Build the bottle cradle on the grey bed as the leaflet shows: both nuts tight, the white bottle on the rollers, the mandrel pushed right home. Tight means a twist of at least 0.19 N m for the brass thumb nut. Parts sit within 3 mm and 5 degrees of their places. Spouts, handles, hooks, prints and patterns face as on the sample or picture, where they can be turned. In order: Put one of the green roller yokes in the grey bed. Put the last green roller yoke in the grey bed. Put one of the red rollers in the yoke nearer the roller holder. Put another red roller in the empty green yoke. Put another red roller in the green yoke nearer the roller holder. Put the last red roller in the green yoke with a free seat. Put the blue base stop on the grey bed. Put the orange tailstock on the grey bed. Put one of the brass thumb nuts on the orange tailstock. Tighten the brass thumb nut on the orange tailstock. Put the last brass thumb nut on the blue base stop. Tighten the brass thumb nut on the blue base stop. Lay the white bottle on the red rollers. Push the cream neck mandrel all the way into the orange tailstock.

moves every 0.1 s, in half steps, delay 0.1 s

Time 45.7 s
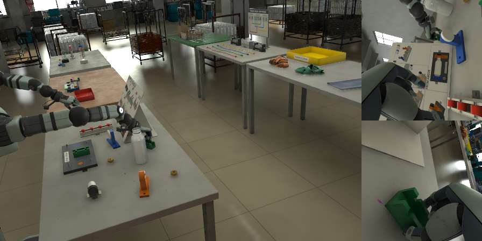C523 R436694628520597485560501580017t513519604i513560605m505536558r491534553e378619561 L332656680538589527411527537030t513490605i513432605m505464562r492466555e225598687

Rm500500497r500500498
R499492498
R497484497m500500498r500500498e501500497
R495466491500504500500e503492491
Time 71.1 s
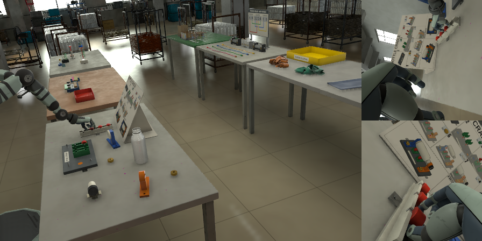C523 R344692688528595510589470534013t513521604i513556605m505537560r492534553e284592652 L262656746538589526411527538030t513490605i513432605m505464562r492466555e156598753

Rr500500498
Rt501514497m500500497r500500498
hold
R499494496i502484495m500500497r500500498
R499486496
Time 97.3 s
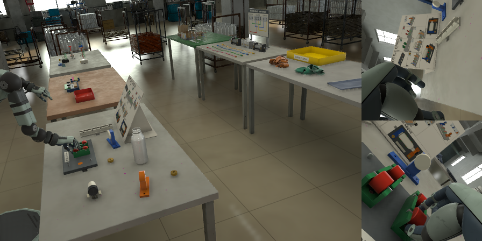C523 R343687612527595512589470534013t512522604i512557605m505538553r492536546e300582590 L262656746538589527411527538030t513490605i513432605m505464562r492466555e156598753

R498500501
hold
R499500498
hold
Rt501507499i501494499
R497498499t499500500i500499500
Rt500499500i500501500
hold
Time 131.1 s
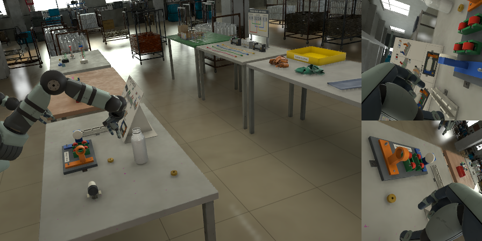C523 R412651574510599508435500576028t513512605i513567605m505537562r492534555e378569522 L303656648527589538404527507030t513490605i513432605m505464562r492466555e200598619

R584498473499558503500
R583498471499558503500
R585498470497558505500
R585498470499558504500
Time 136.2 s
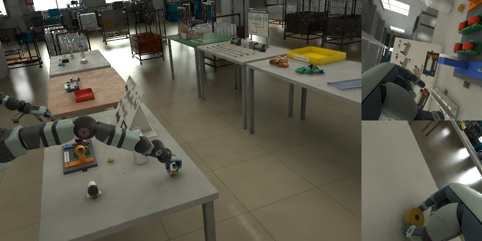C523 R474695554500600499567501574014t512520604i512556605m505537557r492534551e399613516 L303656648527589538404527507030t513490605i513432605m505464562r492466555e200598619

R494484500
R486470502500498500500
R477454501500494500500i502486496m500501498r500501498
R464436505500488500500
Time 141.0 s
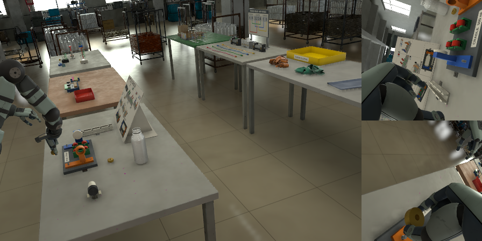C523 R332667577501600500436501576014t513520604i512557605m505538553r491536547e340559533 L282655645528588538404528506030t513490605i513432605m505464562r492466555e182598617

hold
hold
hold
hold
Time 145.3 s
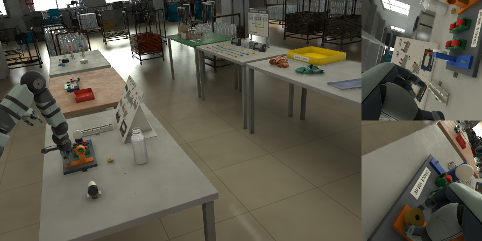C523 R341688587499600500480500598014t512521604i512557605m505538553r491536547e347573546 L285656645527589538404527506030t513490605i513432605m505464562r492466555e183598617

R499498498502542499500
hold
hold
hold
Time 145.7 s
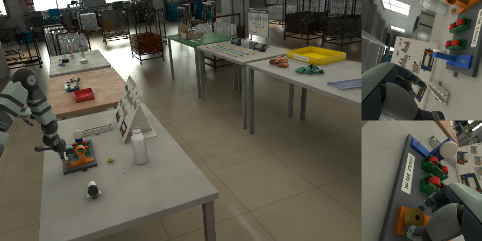C523 R341688587500600500512500599014t512520604i512557605m505538553r491536547e340571549 L285656646527589538404527506030t513490605i513432605m505464562r492466555e183598617

R499500498500500500500t502507499i501493499
R499500498500502500500t499500500i500499500
Rt500499500i500501500
R499500498500504500500
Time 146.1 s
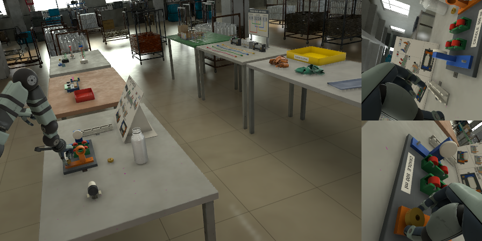C523 R341688587500600500512500599015t512520604i512557606m505538553r491536547e339571550 L285656646527589538404527506030t513490605i513432605m505464562r492466555e183598617

R499500496500508500500t501500500i500501500
R499500496500512500500t500499500i500501500
R498500494500518500500t500495500i500505500
R498500492500524500500t501492500i501509500m500499504r500499504
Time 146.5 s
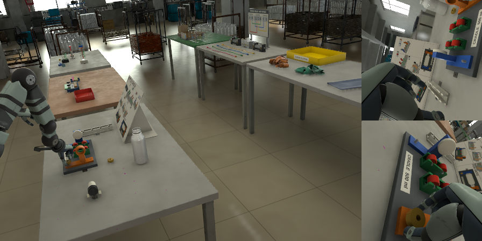C523 R341688587500600500518500598018t512519604i512559606m505538553r491536547e337571551 L285656646527589538404527506030t513490605i513432605m505464562r492466555e183598617

R496500493500528500500t501490500i501512499m500500505
R496502493498532501500t501489500i500511500m500500505r500499504
R496502493499534503500t501489500i500510500m500500505r500499504e445504520
R496502493501534502500m500499504r501499504e459504515
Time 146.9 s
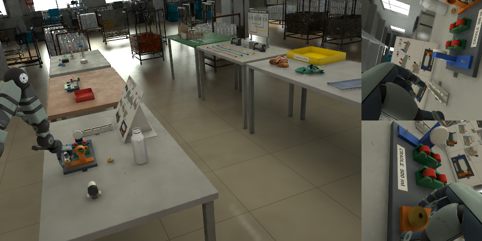C523 R340688585500600499538501593033t512509605i513571605m505537557r491535551e326570555 L285656646527589538404527506030t513490605i513432605m505464562r492466555e183598617

R496500493500534500500t500496500m500499503r501499503e466506513
R495500491500534500500m500500502e474506511
R492500488500522500500e487504506
R490500482r500500501e503502501
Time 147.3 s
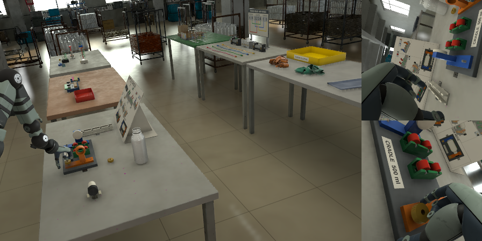C523 R339688584499600499560501580043t513501605i513577605m505536562r492534555e318571558 L285656646527589538404527506030t513490605i513432605m505464562r492466555e183598617

R498500475e526500496
R507500468e546502492
R502500466e539502491
R491500467i499493501e512504498
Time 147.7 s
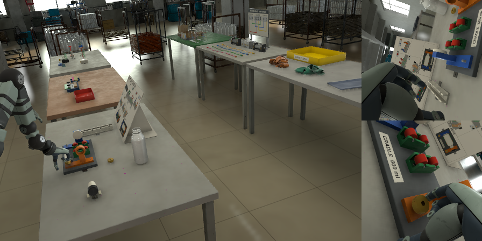C523 R339688580499600499563501578046t512501605i513583604m505537562r492534556e323571557 L285656646527589538404527506030t513490605i513432605m505464562r492466555e183597617

R476500478i500492501e483504507
R465500490i501491502e478506511
R465500507i503494501e490508509
R471500522i504498501e504508505
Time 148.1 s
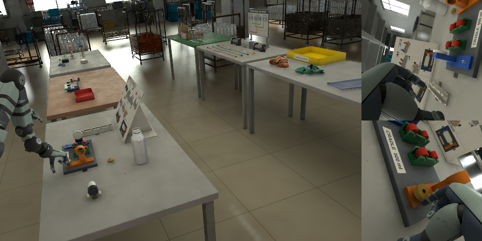C523 R336688575499600499563501577043t512501605i510576605m505537562r492534556e322572557 L285656645527589538404527506030t513490605i513432605m505464562r492466555e183598617

R484502528e520508502
R497502528i502505500e525506498
R512502524i501506500
R522500516i500506499
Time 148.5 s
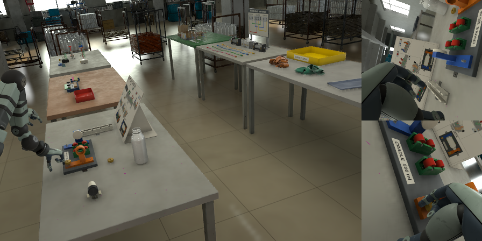C523 R331688581499600499563501578040t512501605i514572606m505537562r492534556e324573558 L285656646527589538404527506030t513490605i513432605m505464562r492466555e183598617

R528498503i499506499
R531498492i499505499
R527500479i499503499
R517500469i498500500
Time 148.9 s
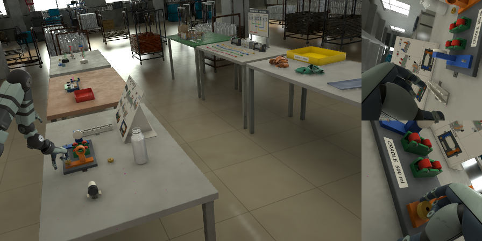C523 R337688583499600499563501578045t512501605i515580605m505537562r492534556e331573556 L285656646527589538404527506030t513490605i513432605m505464562r492466555e183598617

R504500467i498497500
R488498470i498495501
R476498478i499493501
R467500490i501492502
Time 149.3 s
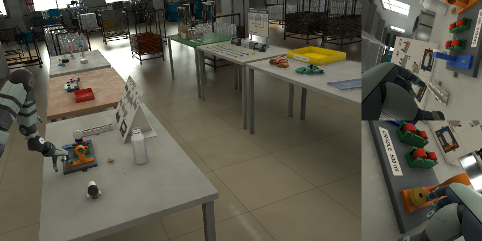C523 R339688577499600499563501578047t512501605i511584604m505537562r492534556e332572555 L286656646527589538404527506030t513490605i513432605m505464562r492466555e183598617

R464500505i503492502
R465500522
R479500532i503500500
R496500533i502503500
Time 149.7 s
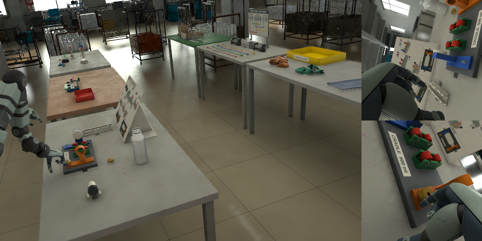C523 R332688577499600499563501578041t512501605i511572606m505537562r492534556e323573558 L285656645527589538404527506030t513490605i513432605m505464562r492466555e183598617

R512500525i502505499
R522500516i501507499
R528500503i500507499
R531498492i499507499
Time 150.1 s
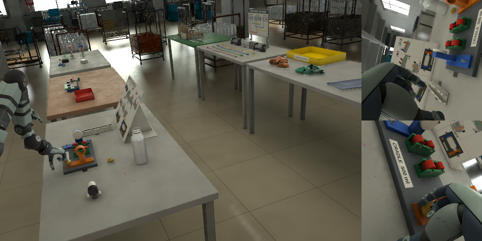C523 R333689583499600499562501578041t512501605i515573606m505537562r492534556e326573557 L285656646527589538404527506030t513490605i513432605m505464562r492466555e183598617

R527498479i497504499
R517500469i498500500
R504500467i498497501
R491498471i498495501
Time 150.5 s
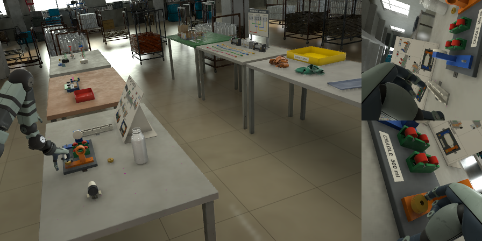C523 R339689580499600499563501578046t512501605i514583604m505537562r492534556e333572555 L285656646527589538404527506030t513490605i513432605m505464562r492466555e183598617

R477498480i499493501
R468500491i500492501
R465498507i502492502
R467498521i503495501
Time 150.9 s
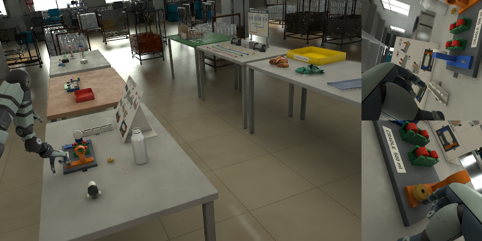C523 R336688575500600499563501577044t512501605i510579604m505537562r492534556e327573557 L286656645527589538404527506030t513490605i513432605m505464562r492466555e183598617

R481500531i503501501
R495500531i503504500
R511500528i502507500
R523500520i501508499
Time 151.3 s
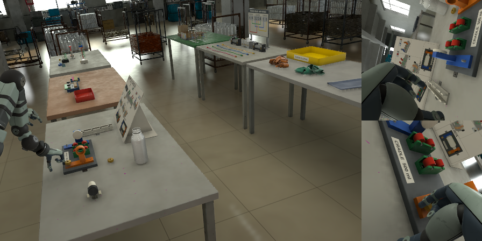C523 R331688580499600499563501578040t512501605i513570606m505537562r492534556e323573558 L285656646527589538404527506030t513490605i513432605m505464562r492466555e183598617

R532500509i499508499
R539500502i499507499
R526498502
R511498503i498500500
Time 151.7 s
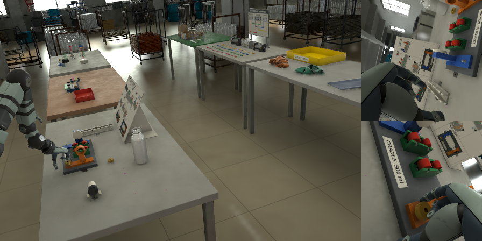C523 R338689583499600499563501578044t512501605i514580605m505537562r492534556e330573556 L285656646527589538404527506030t513490605i513432605m505464562r492466555e183598617

R503498501i498498500
Ri499497500
hold
hold
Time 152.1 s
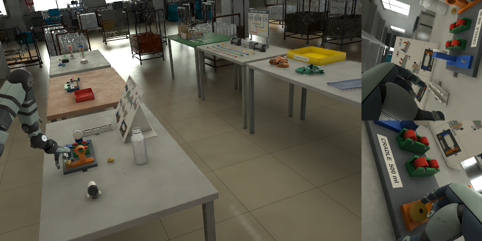C523 R339688584499600499563501578044t512501605i513578605m505537562r492534556e332572555 L285656646527589538404527506030t513490605i513432605m505464562r492466555e183598617

R497500490
R493498483502500499500
R498498475
R505500471
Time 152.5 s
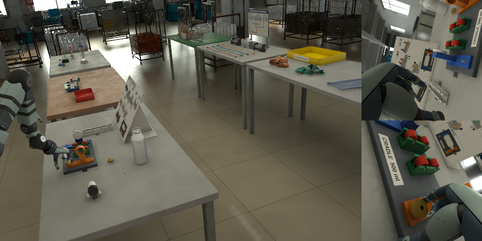C523 R338688582499600500563501578045t512501605i513580605m505537562r492534556e331572555 L285656646527589538404527506030t513490605i513432605m505464562r492466555e183598617

R502500468
R491500467i500495501
R478498478i500494501
R468498491i501493501
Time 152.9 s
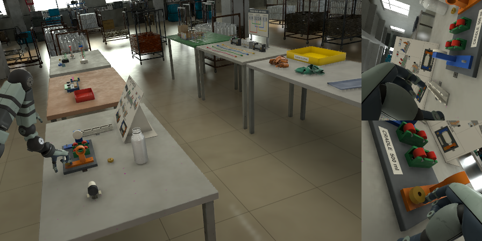C523 R338688576499600500563501578045t512501605i511581605m505537562r492534556e331572555 L286656646527589538404527506030t513490605i513432605m505464562r492466555e183598617

R466500505500500500500
R468500519i503498501
R480500530i503502501
R495500531i502504500e510502499
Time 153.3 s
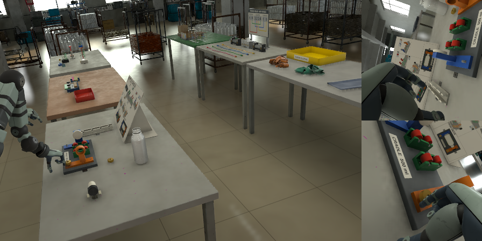C523 R332688577500600499563501577040t512501605i512571606m505537562r492534556e322573558 L285656645527589538404527506030t513490605i513432605m505464562r492466555e183598617

R512500525i502507500
R525500517i501508499
R535500510i499508499
R539500504i499507499
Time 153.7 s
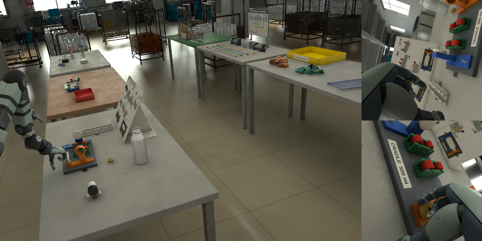C523 R334688583499600500563501578042t512501605i516576606m505537562r492534556e325573557 L285656646527589538404527506030t513490605i513432605m505464562r492466555e183598617

R528498502
R513498502i498500500
Ri498498500
hold
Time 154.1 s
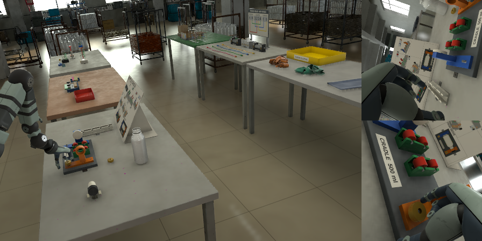C523 R340688584499600500563501578045t512501605i514580605m505537562r492534556e332573555 L285656646527589538404527506030t513490605i513432605m505464562r492466555e183598617

hold
Ri500499500
R501500497500498500500t500501500i500498500
R502500499500484500500t500504500i500495500
R503500503500470500500t500508500i500492500
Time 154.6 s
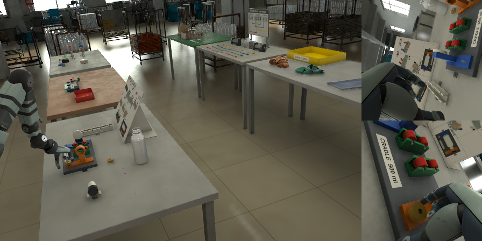C523 R339688584500600499562501578044t512501605i513578605m505537562r492534556e332573555 L285656646527589538404527506030t513490605i513432605m505464562r492466555e183598617

R505502503500466500500t500509500i500495500
R507502502500464500500t500503500i500495500
R507502502500462500500t500502500i500496500
R505500503500462500500t500502500
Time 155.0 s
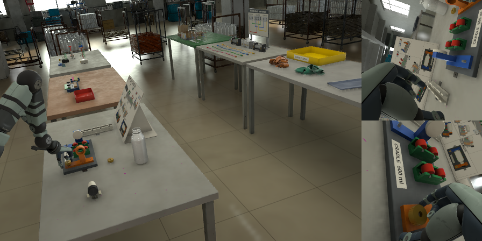C523 R340689585500600499542501591032t512509605i513571605m505537562r492534556e345573548 L285656646527589538404527506030t513490605i513432605m505464562r492466555e183598617

R506500504500464500500
R506500504500460500500t500503500i500496500r500500499
R503500501500444500500t501500500i500499500r500499500
R501500497500428500500t500501500
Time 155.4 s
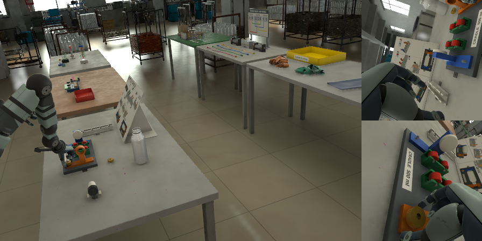C523 R341689586499600499514501599028t512511605i513567605m505537562r492534556e357576539 L285656646527589538404527506030t513490605i513432605m505464562r492466555e183598617

R501500497502420499500
R501500497502420499500i500501500
R499498498499420498500r500501500
R497500499499418498500
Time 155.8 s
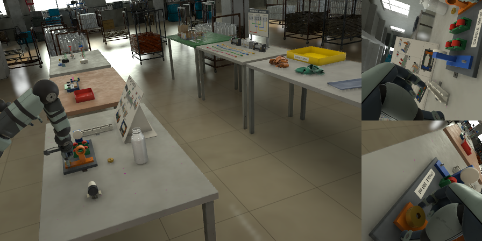C523 R342689587499600500458500591028t513512605i513567605m505537562r492533556e365580532 L285656645527589538404527506030t513490605i513432605m505464562r492466555e183598617

R497500499500418500500
R499500496498420501500
R499498496498420501500
R499498496500426500500
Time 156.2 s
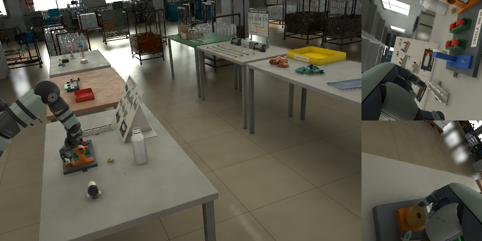C523 R342689587500600499413500549028t513512605i513567605m505537562r492534556e362583538 L285656646527589538404527506030t513490605i513432605m505464562r492466555e183598617

R499500498500454500500
hold
R499500496500498500500
hold
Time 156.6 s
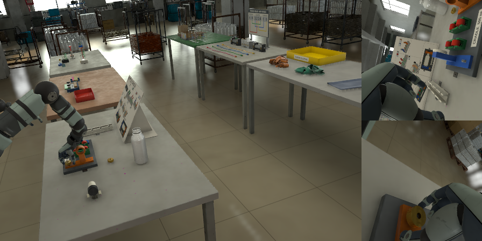C523 R342689587500600499401500515028t513512605i513567605m505537562r492534556e359585545 L285656646527589538404527506030t513490605i513432605m505464562r492466555e183598617

Rt500502500i500498500
R497500499t500505500i500495500
R495498497501502502500
Rt500505500i500495500
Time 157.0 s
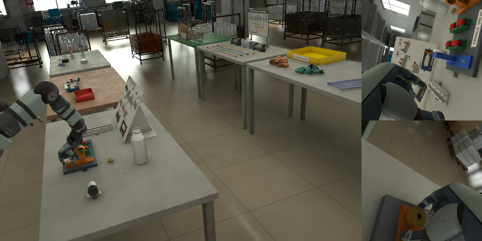C523 R341689587500600499401500515025t512513605i513564605m505537562r492534556e359585545 L285656646527589538404527506030t513490605i513432605m505464562r492466555e183598617

Rt500505500i500495500
Rt500505500i500495500
Ri500495500
Rt500505500i500494500
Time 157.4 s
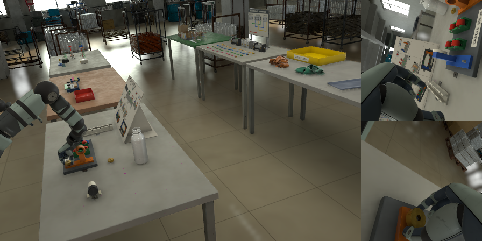C523 R341689586499600500401499516017t512518605i513559606m505537562r492534556e359585545 L285656646527589538404527506030t513490605i513432605m505464562r492466555e182598617

Rt502515496i502485496m500500499r500500499
Rt503529489i505472488m500500497r500500497
Rt505540480i507463478
Rt504538481m500500497
R500498500500504500500t504540480i508463479m500500497r500500498
R500498500500524500500t503537482i506465481r500500498
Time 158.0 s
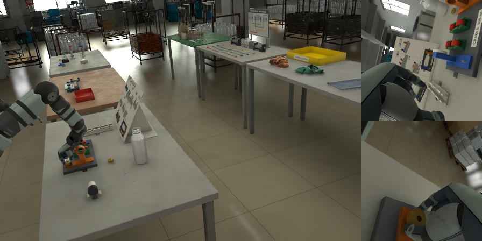C523 R341689586499600499401499516012t513521604i513556605m506537559r492534553e359585545 L285656645527589538404527506030t513490605i513432605m505464562r492466555e183598617

R500498500500546500500t502531487i505470486m500500497r500500498e521496468
R500498500500556500500t503535484i505467483r500500498
R502498499500552500500t504538481i506464480m500500498r500500498
R502500499500532500500t504532486i505469485m500500498r500500498
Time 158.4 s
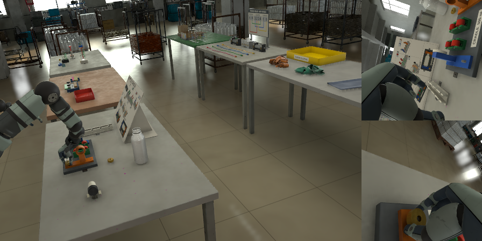C523 R341689586499600499410500544013t512521604i514556605m506537556r492534551e362583539 L285656645527589538404527506030t513490605i513432605m505464562r492466555e183598617

Rt504524492i503476491m500500498r500500498
R502498499502502499500t504527490i503473489m500500498r500501498
Rt504531487i505470486m500501498
Rt503530487i504470486
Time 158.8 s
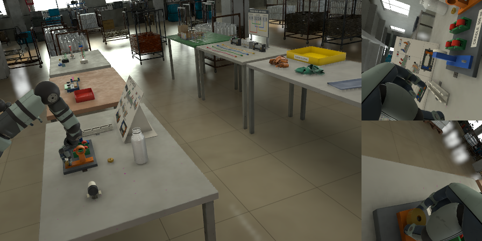C523 R341689586499600499417500556013t513521605i514557606m506537554r492534548e364582536 L285656646527589538404527506030t513490605i513432605m505464562r492466555e183598617

R499500498500502500500t502522492i501477491r499501499
R500500500500512500500t502523492i503476491
R503500501500524500500t503527490i505473489
R503500501499528498500t503531487i506469486
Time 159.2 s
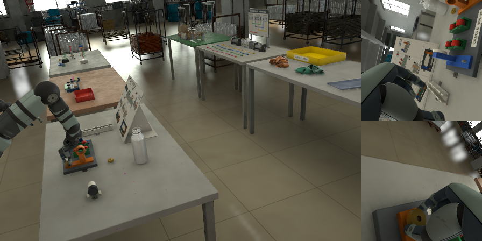C523 R341689586499600499420500559014t513521604i512556605m506538552r491536547e364582536 L285656646527589538404527506030t513490605i513432605m505464562r492466555e183598617

R502500499499530498500t504535484i506466482
R502500499500530500500t504538481i506463479
R504500501500530500500t504539480i507462478
R504498501500530500500
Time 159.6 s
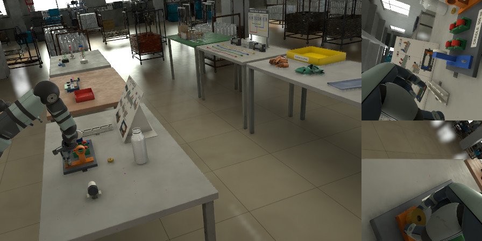C523 R341689586499600499435500576013t513521604i513556605m506538552r491536547e365581533 L285656646527589538404527506030t513490605i513432605m505464562r492466555e183598617

R504498501499528498500
R504498501501518497500
hold
hold
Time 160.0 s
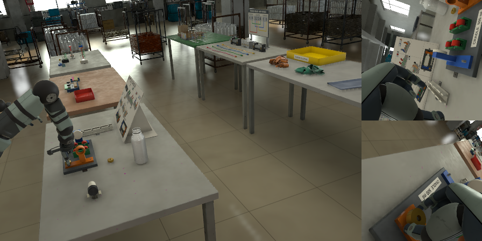C523 R341689587499600499450500587013t513522604i513556605m506538552r491536547e365580532 L285656646527589538404527506030t513490605i513432605m505464562r492466555e183598617

R504500501500512500500
R504500501500524500500
R504498501500530500500
R504498501499530498500
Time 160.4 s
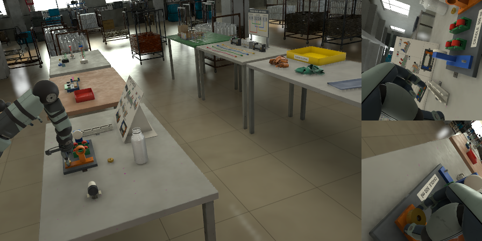C523 R341689587499600499458500591013t513522604i514556605m506538552r491536547e365580532 L285656646527589538404527506030t513490605i513432605m505464562r492466555e183598617

R506498500499530498500
R507498502501532497500
R509498501501532497500
R509498501502528499500t511539480
